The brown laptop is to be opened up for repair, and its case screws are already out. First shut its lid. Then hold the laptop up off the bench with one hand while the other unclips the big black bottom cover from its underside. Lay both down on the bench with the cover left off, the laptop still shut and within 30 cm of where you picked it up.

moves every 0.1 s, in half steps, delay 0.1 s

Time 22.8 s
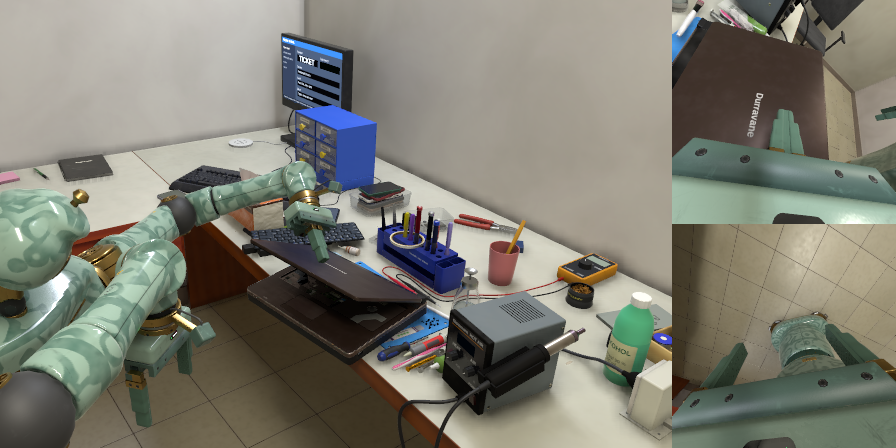C525 R444656434501600500473501404110e433602362 L502656541533553422431457442000e415646572

L498534501502500496500
L495544496508500494500
L492554488516500491500e470510506
L488556486521500488500e462510505
L488558486523500487500
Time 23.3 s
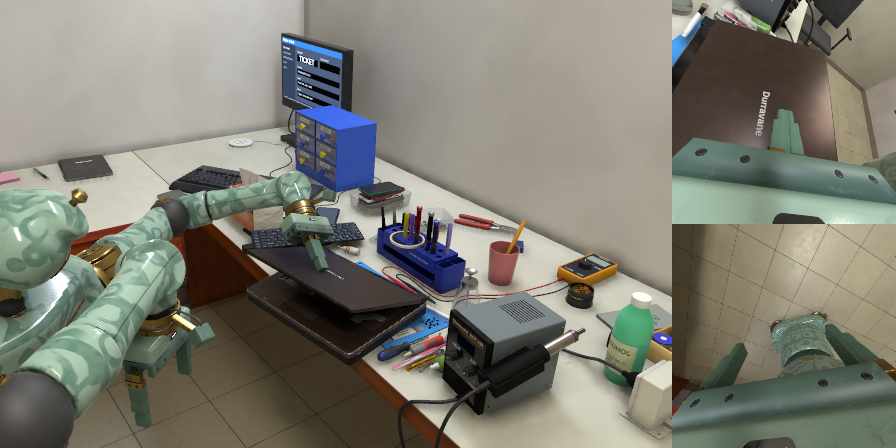C525 R443656433501600501473501404110e433602362 L501662541538554425428467439000e411647572

L490560490523500484500
L492560491523500484500
L494562495524500486500
L497562495523500487500
L499560498521500488500
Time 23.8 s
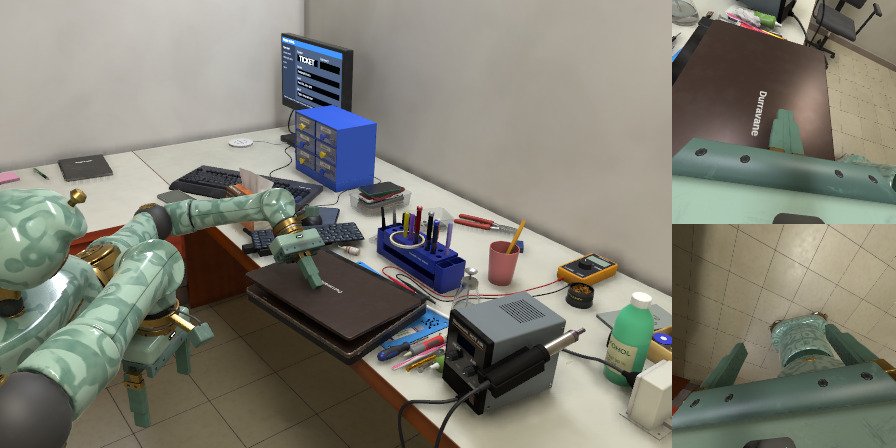C525 R443656433501600501473501404110e433602362 L499671539550559436424493435000e402652573

L500556500518500490500
L501548502515498494500
L501546502512498496500
hold
L503546505
